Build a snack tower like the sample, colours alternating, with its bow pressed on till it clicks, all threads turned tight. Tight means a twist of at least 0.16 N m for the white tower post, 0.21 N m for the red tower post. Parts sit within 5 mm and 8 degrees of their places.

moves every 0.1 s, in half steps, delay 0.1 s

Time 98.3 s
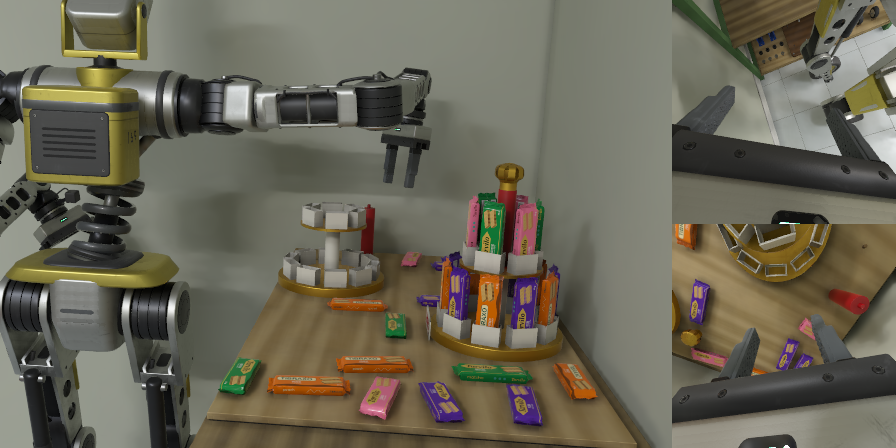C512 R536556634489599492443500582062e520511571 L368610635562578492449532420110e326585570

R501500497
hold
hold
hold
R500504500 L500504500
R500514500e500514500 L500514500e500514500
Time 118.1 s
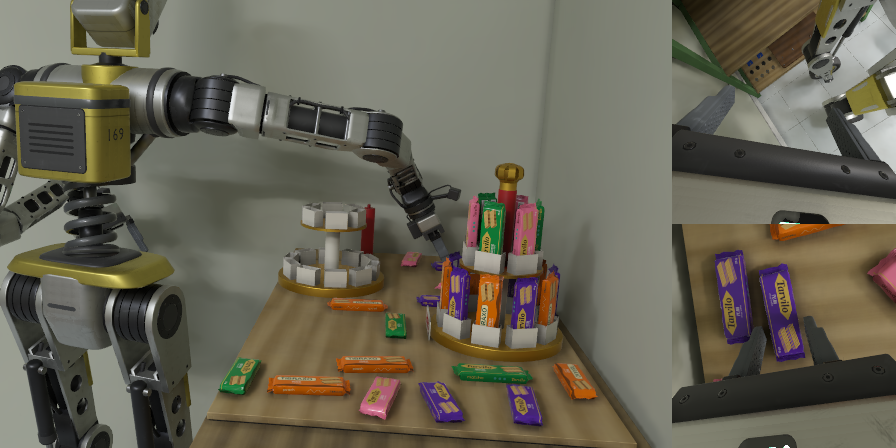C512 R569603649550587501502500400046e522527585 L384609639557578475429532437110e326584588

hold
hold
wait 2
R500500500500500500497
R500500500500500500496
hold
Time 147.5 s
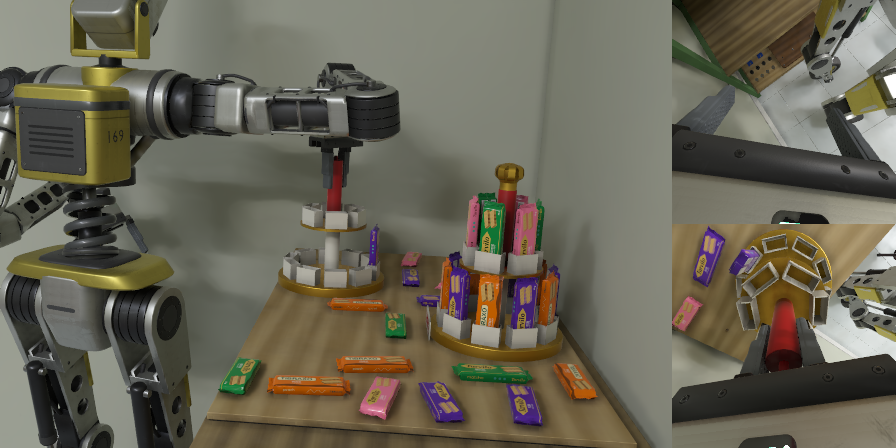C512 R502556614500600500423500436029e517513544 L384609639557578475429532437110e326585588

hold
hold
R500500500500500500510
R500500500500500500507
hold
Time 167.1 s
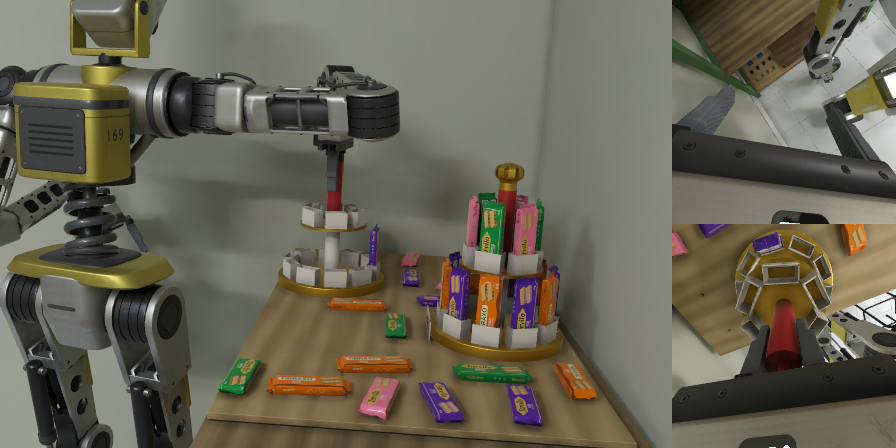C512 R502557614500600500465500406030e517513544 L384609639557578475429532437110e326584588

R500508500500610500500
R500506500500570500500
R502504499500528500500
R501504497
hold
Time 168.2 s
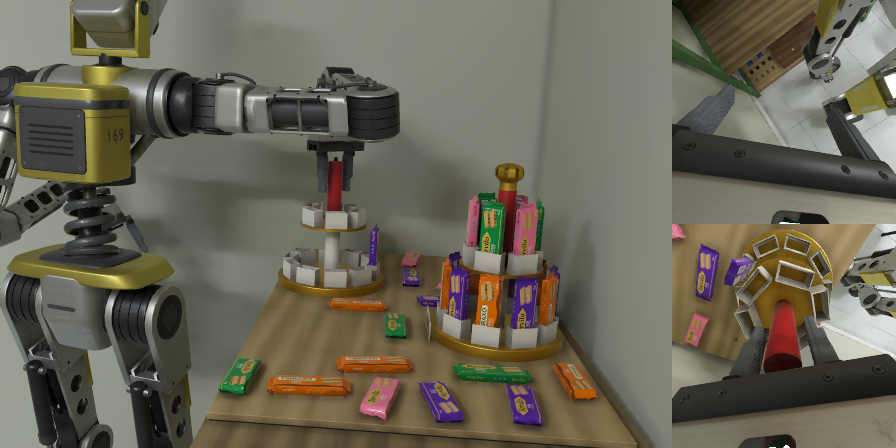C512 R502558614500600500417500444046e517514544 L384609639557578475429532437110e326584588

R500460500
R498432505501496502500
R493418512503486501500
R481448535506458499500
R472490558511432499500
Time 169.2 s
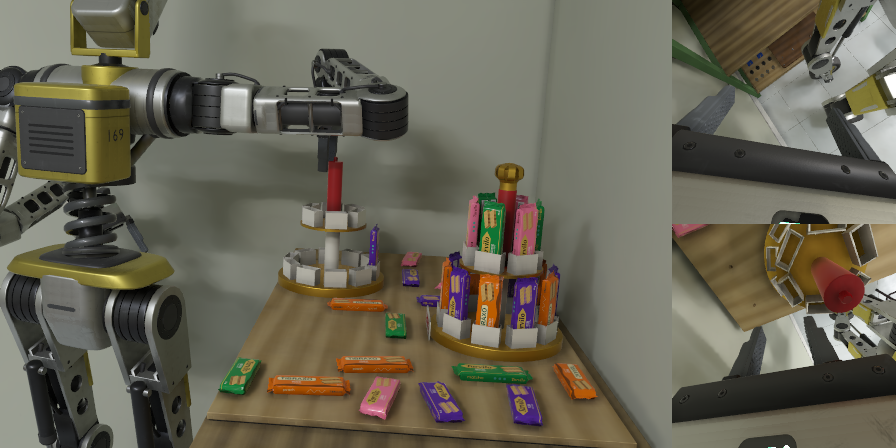C512 R498550632499599511480511403046e522514560 L384609639557578475429532437110e326584588

R550566554513422485500
R563568548509426482500
R574570544508428480500
R581572541507432481500e504508514
R588572536506436480500e502506519
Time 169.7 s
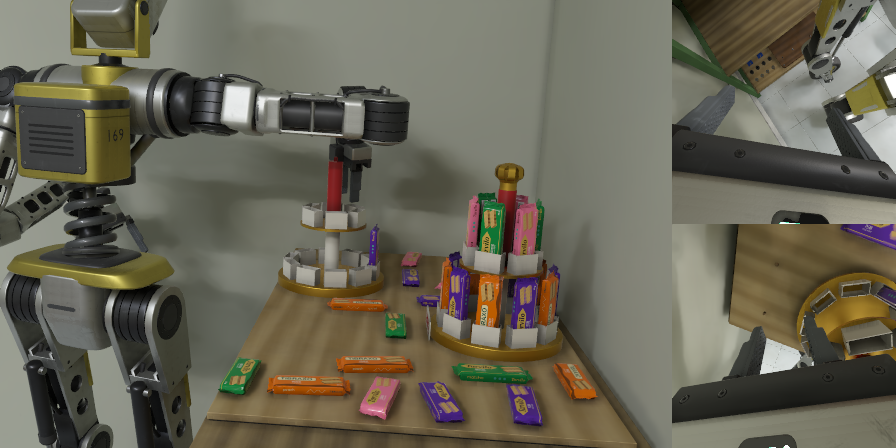C512 R512568646501598521552517416046e522517564 L384609639557578475429532437110e326584588

R595570532504438480500
R600572528502442481500
R598570524502448481500
R594562520500454482500
R573546514500466487500
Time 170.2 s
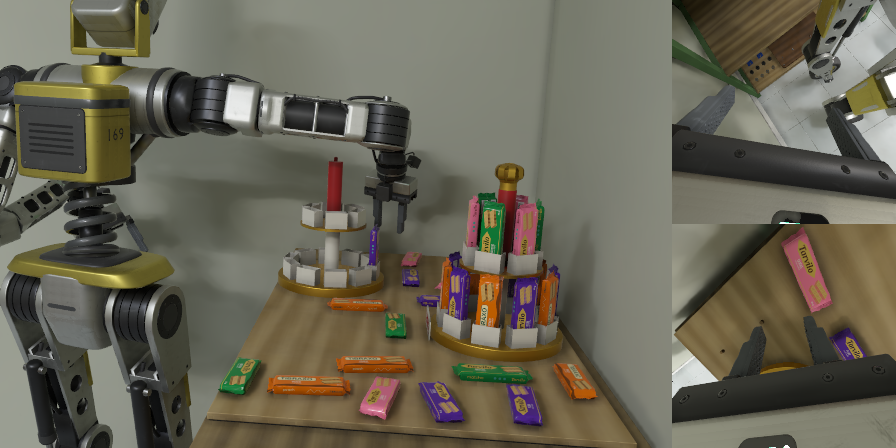C512 R537587655504597525591507458046e523521571 L384609639557578475429532437110e326584588

R548530508500478491500
R523514502499490494500
R509504500
hold
hold
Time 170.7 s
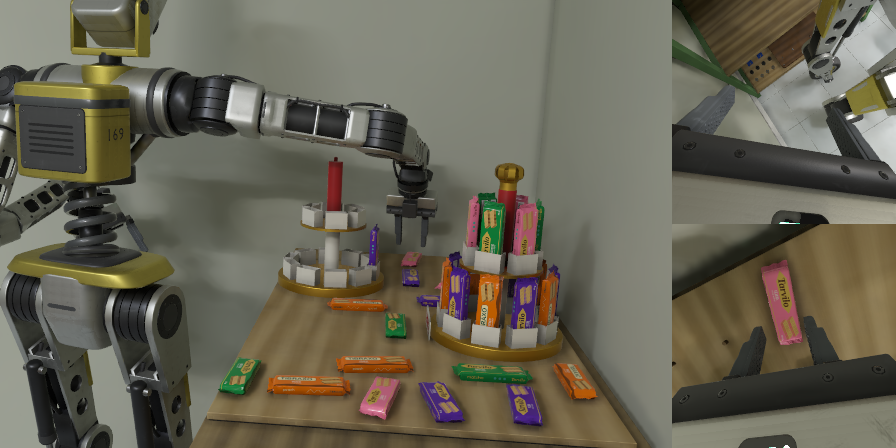C512 R548594657506597525597500476046e523524577 L384609639557578475429532437110e326584588

R500512500
R501524497
R501536497
R499542498500498500500
R500538500
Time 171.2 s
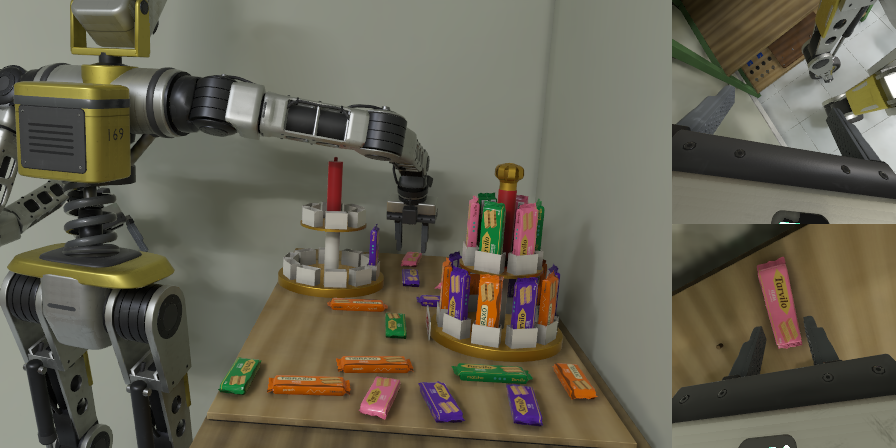C512 R548599657506597525597500476046e522526578 L384609639557578475429532437110e326584588

R500530500
R500516500
hold
hold
R500498500500500500497
hold
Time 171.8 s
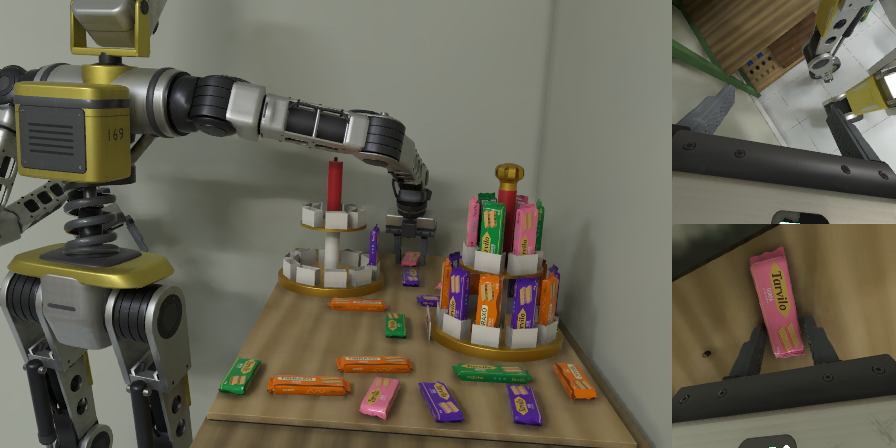C512 R548606657506597525597500477046e522528579 L384609639557578475429532437110e326584588

hold
R500500500500500500497
hold
R500500500500500500497
hold
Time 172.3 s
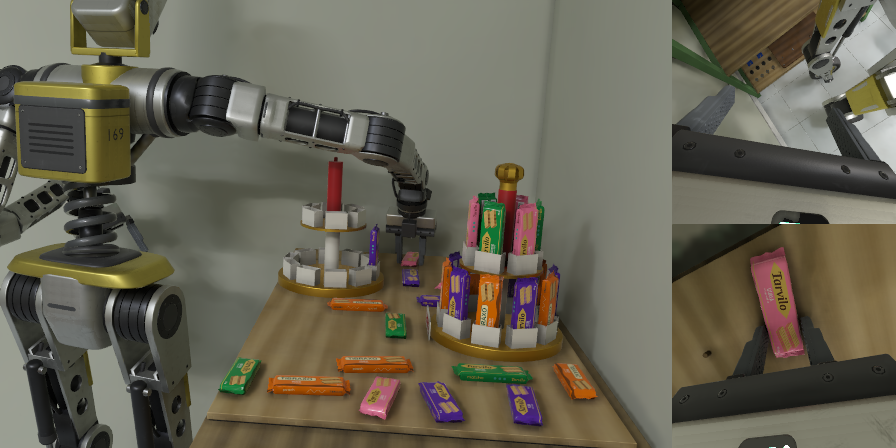C512 R548605657506597525597500477040e522528579 L384609639557578475429532437110e326584588

R500500500500500500497
hold
hold
R500498500
R500482500
R499462498499502503500
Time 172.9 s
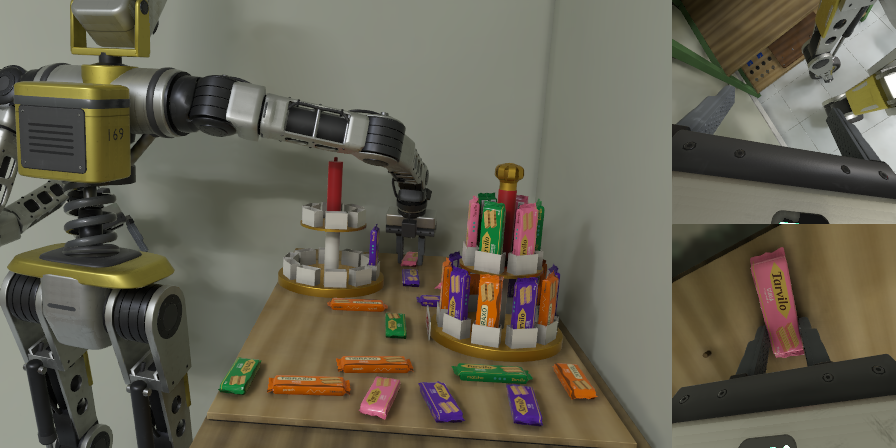C512 R548605657506597525597500477036e522528579 L384609639557578475429532437110e326584588

R492436488496512511500
R483418477493522519500
R473418462488534530500
R463426449484544541500
R456432444481550544500
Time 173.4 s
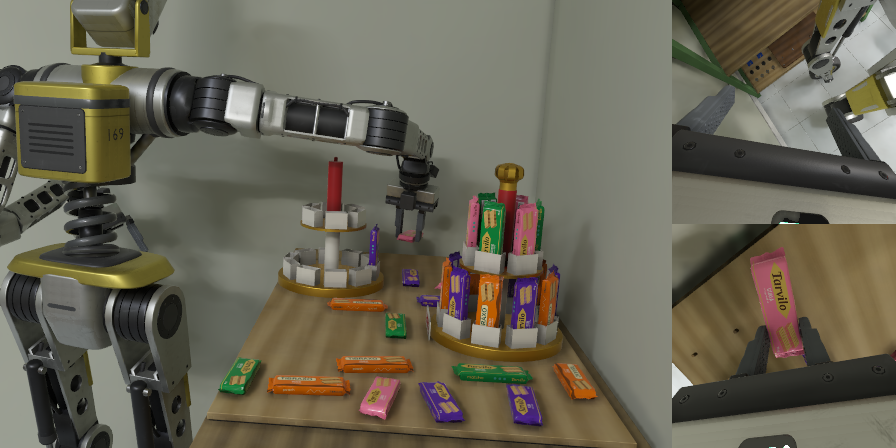C512 R545588652496598520591511461036e523522574 L384609639557578475429532437110e326584588

R454436440479552545500
R451440439478550546500
R451440439478548548500
R452440441477548549500
R453440443477546549500
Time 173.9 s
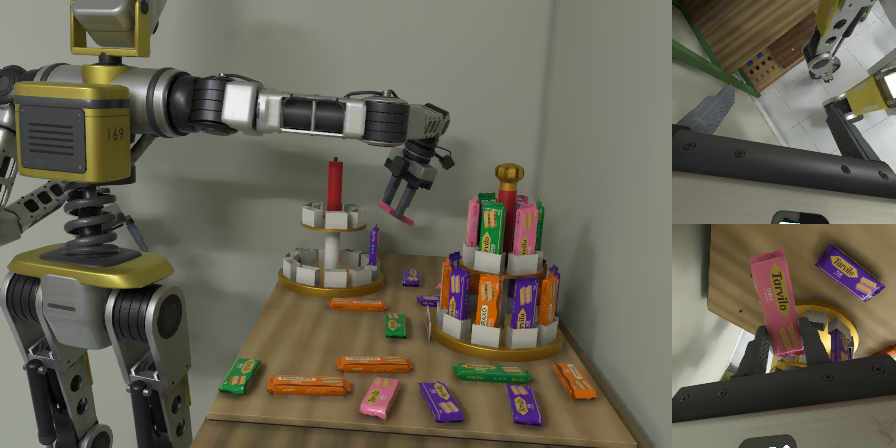C512 R532570636462592512553532422036e522518564 L384609639557578475429532437110e326584588

R455440446477544549500
R457442447477544551500
R461442450478542552500
R464442453481540553500e485492450
R469444457484538554500e482494449
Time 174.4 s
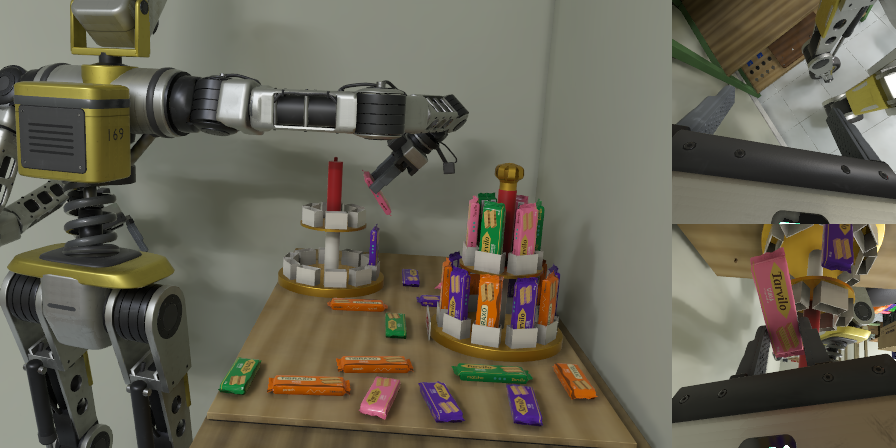C512 R520554621430569518501526403036e519514551 L384609639557578475429532437110e326584588

R474446459485534553500e479492450
R479456461487530553500e479490455
R486474467493528550500
R492500479497520535500
R498522490497510517500
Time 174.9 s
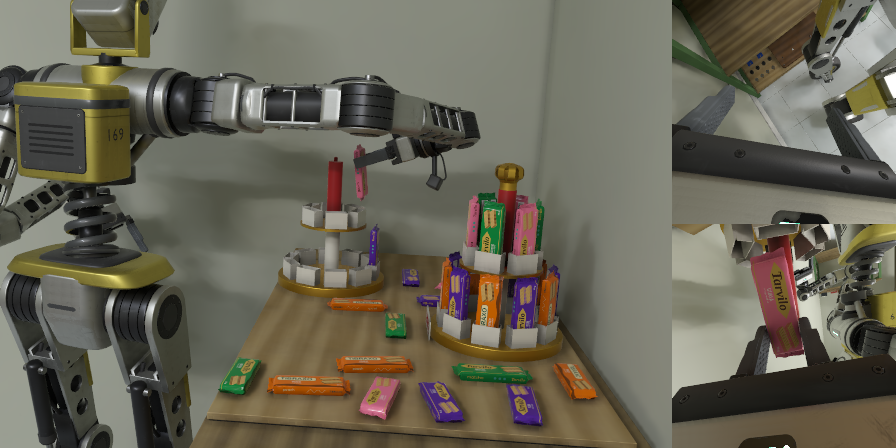C512 R514542610413532537462504407036e513511538 L384609639557578475429532437110e326584588

R498520496
R500508500
hold
hold
R500512500501498502500
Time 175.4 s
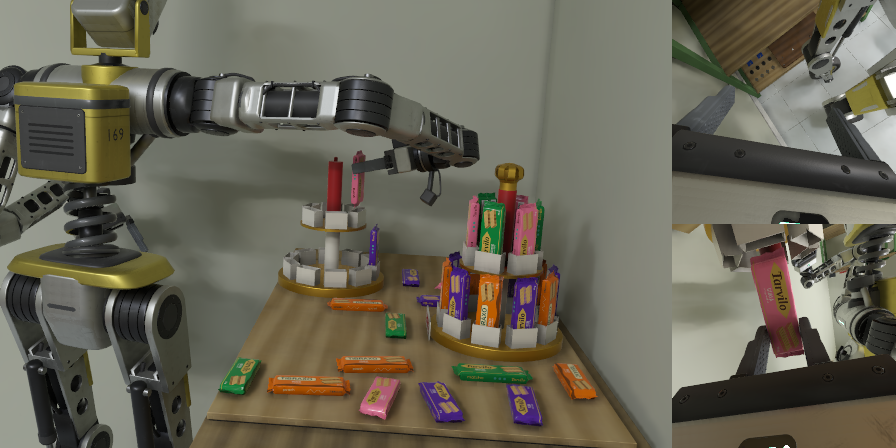C512 R513545609412526541458500409036e513511537 L384609639557578475429532437110e326584588

R500524500
R500532500
R500536500
R500534500
R500528500
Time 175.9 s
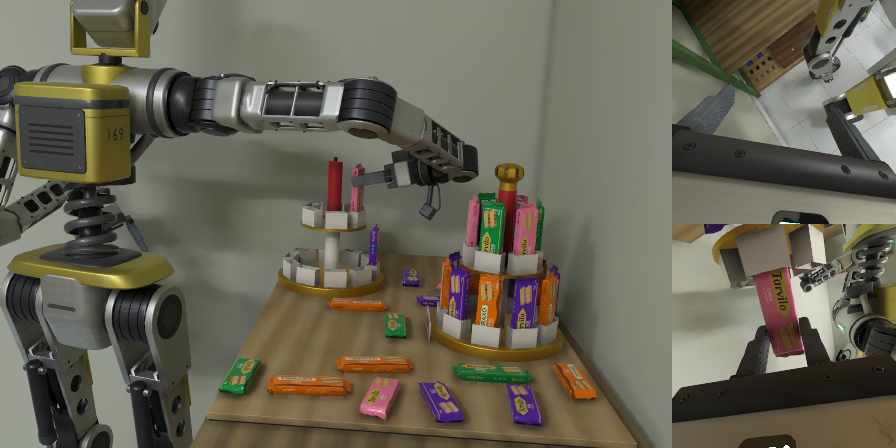C512 R513552609412525540459500409036e514512539 L384609639557578475429532437110e326584588

R500516500
R500504500
hold
hold
R500502500499500498510
hold
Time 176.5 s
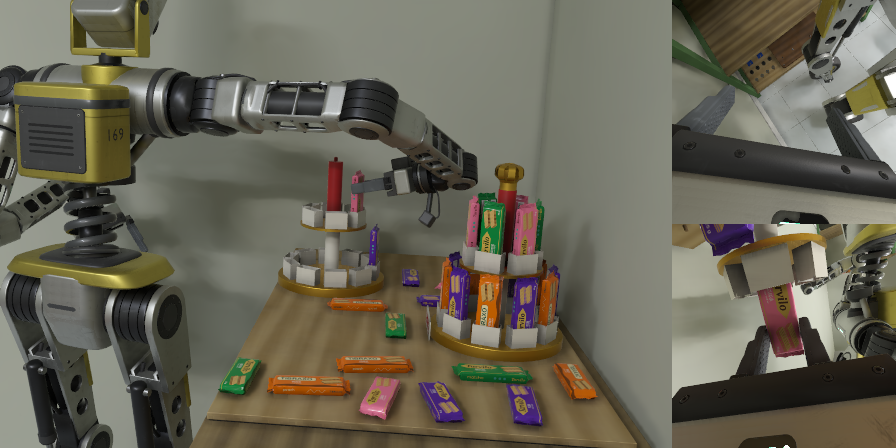C512 R513555609412525540459500409036e515512540 L384609639557578475429532437110e326584588

R500500500500500500500
hold
R505490497
R513476494
R529462495497502493500
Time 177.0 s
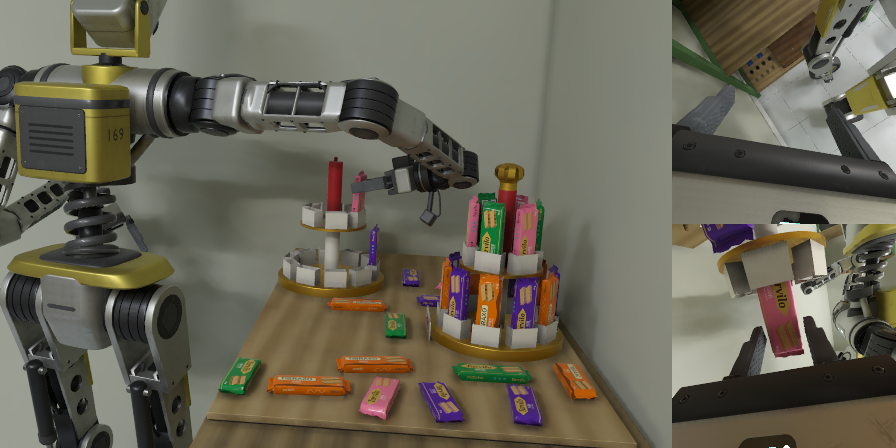C512 R514553608412525540459500409046e515512540 L384609639557578475429532437110e326584588

R548458499490502478500
R561472507481502465500
R566498517477504456500
R567516524478504449500
R567522524478502444500
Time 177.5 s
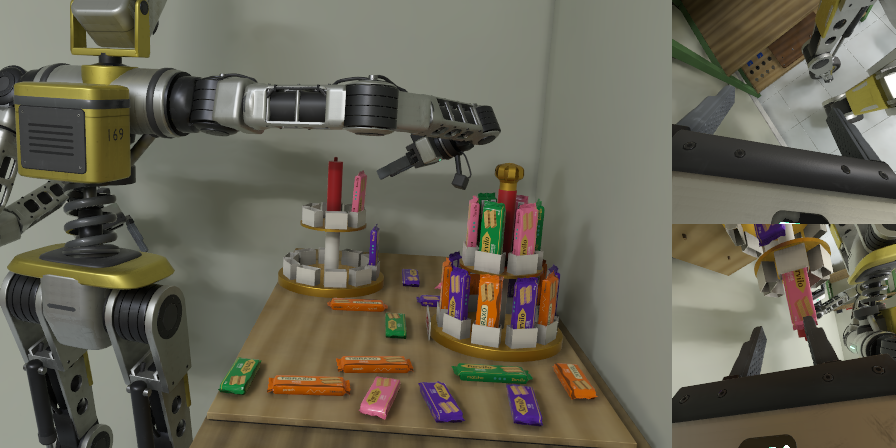C512 R529548610425555536456499410046e516512542 L384609639557578475429532437110e326584588

R569522525480500443500
R569522525482498442500
R571522524483496442500
R574520525485492441500
R576520526488490442500
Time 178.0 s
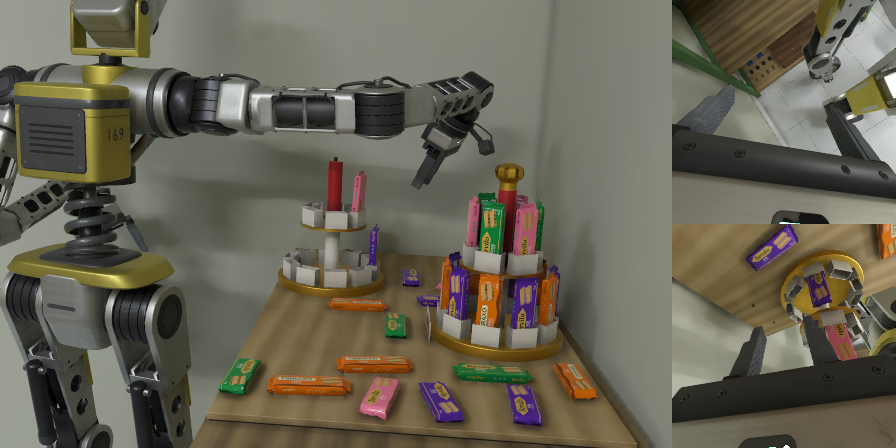C512 R548553617465591522459506409046e519513551 L384609639557578475429532437110e326584588

R579518527491488440500
R580516529493486439500
R581514530493482439500
R582514532496478440500
R582514532497476442500
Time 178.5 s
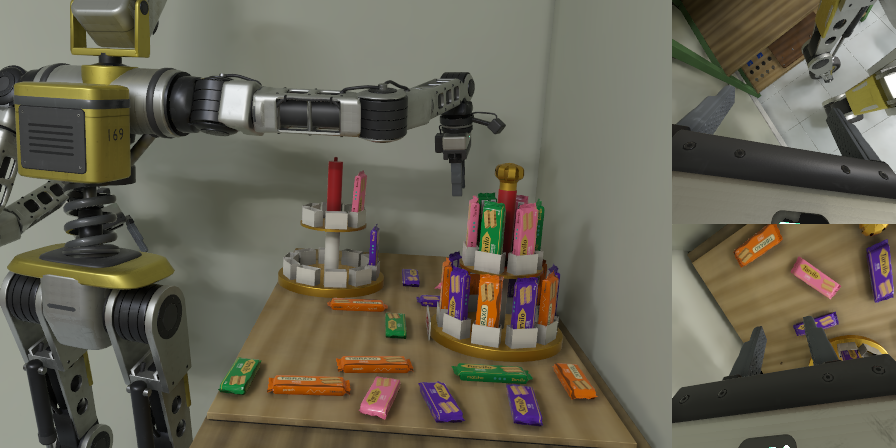C512 R570557625517598513478517404046e521515557 L384609639557578475429532437110e326584588

R582512534499472443500
R584512538501470442500
R584510538502468444500
R581510539502464448500
R567510535502468457500
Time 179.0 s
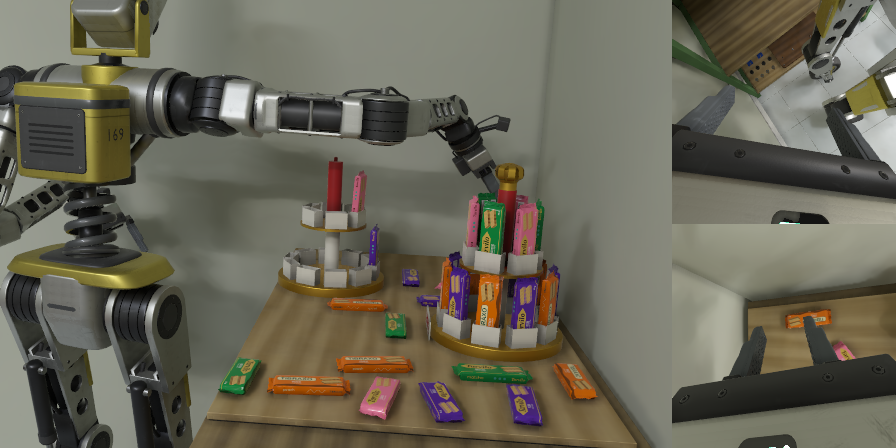C512 R593560635560576525515520403046e522517560 L384609639557578475429532437110e326584588

R547508524502476471500
R526504512501486484500
R508504503499494494500
hold
hold
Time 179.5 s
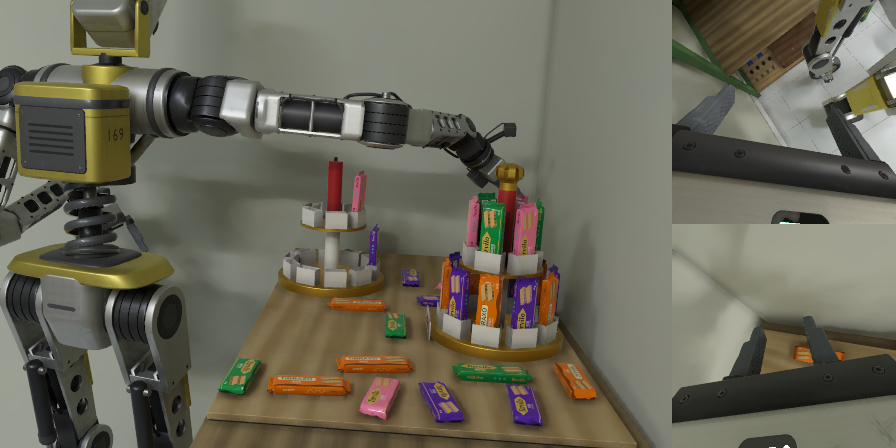C512 R602561639568564535534515407046e522519562 L384609639557578475429532437110e326584588

hold
R500504500 L500504500
R500514500e500514500 L500514500e500514500
R500528500e500530500 L500528500e500532500
R500542500e500542500 L500540500e500542500
R500550500e500544500 L500550500e499542498
